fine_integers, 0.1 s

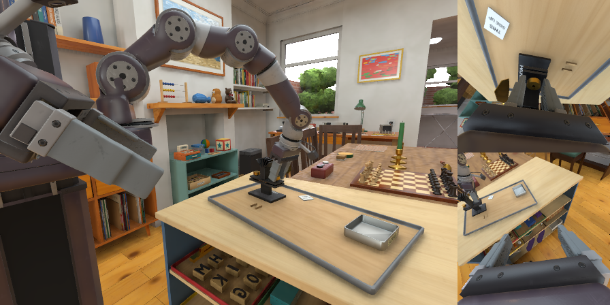R 372 53 277, 36 70 -62, 88 -47 -3, 94. L 224 619 99, -37 8 -93, -21 -98 0, 33. Base. Camera 586 -56 326, -65 74 -18, 76 65 -3
37172,5250,27706,-21241,-12491,-10111,9400,22394,61885,9868,-30306,3301,5895,3312,0,0,0

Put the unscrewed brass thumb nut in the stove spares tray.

37163,5247,27704,-21227,-12480,-10122,9400,22426,61846,10042,-30308,3316,5897,2812,3,-24,-1
